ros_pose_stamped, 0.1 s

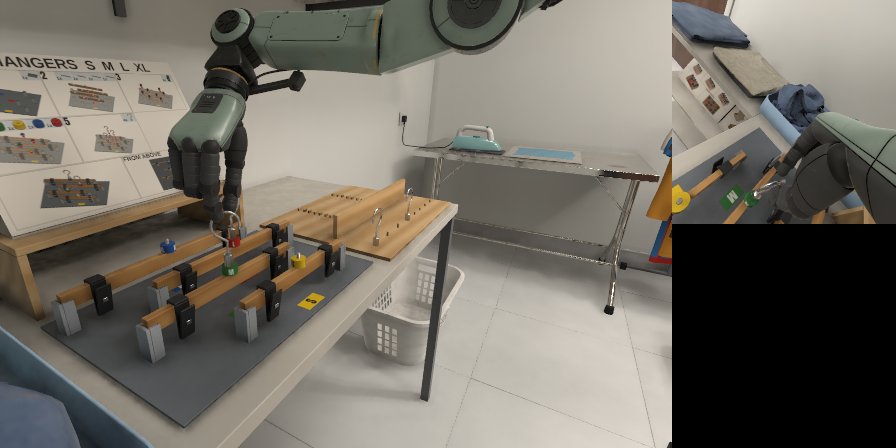R 660 294 176, 0 0 -100, -37 93 0, 7, tips 20 38 149, 21 74 150, 8 53 89, -13 48 80. Base. Camera 219 607 346, 56 -75 -36, -80 -60 2
pose: {position: {x: 0.6595, y: 0.2944, z: 0.1764}, orientation: {x: -0.190, y: 0.982, z: 0.001, w: 0.001}}
gripper: {position: 0.0067}
thumb: {thumb_x: 0.0199, thumb_y: 0.0377, thumb_z: 0.1493}
index: {index_x: 0.0212, index_y: 0.0744, index_z: 0.1504}
middle: {middle_x: 0.0082, middle_y: 0.0525, middle_z: 0.0892}
ring: {ring_x: -0.0134, ring_y: 0.0484, ring_z: 0.0796}
base: {forward: 0.0000, left: 0.0000, turn_left: 0.000}

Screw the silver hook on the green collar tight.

pose: {position: {x: 0.6590, y: 0.2934, z: 0.1729}, orientation: {x: -0.089, y: 0.996, z: 0.001, w: 0.000}}
gripper: {position: 0.0066}
thumb: {thumb_x: 0.0195, thumb_y: 0.0385, thumb_z: 0.1484}
index: {index_x: 0.0211, index_y: 0.0751, index_z: 0.1505}
middle: {middle_x: 0.0081, middle_y: 0.0525, middle_z: 0.0887}
ring: {ring_x: -0.0133, ring_y: 0.0483, ring_z: 0.0795}
